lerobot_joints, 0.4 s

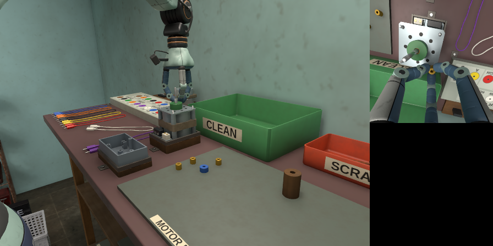R joints -23 42 72 -7 67 -44, 530 210 124, -10 -11 -99, 34 93 -13, 8, tips 0 -11 146, 12 6 146, -10 6 146. Torso joints 288. Base. Camera 93 -427 300, 55 77 -31, 80 -59 -5
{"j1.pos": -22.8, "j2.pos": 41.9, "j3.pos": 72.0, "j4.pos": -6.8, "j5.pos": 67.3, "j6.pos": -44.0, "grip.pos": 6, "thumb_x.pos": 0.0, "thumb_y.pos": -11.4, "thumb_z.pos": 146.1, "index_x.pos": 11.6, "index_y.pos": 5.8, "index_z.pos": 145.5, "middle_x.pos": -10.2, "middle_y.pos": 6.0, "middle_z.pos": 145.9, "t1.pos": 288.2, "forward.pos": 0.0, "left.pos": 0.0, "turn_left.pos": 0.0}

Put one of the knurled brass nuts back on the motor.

{"j1.pos": -23.2, "j2.pos": 43.5, "j3.pos": 69.1, "j4.pos": -7.4, "j5.pos": 70.9, "j6.pos": 10.9, "grip.pos": 0, "thumb_x.pos": 1.0, "thumb_y.pos": -2.7, "thumb_z.pos": 141.7, "index_x.pos": -1.1, "index_y.pos": -0.9, "index_z.pos": 138.6, "middle_x.pos": -0.2, "middle_y.pos": 1.0, "middle_z.pos": 140.9, "t1.pos": 288.3, "forward.pos": -0.1, "left.pos": 0.0, "turn_left.pos": 0.0}
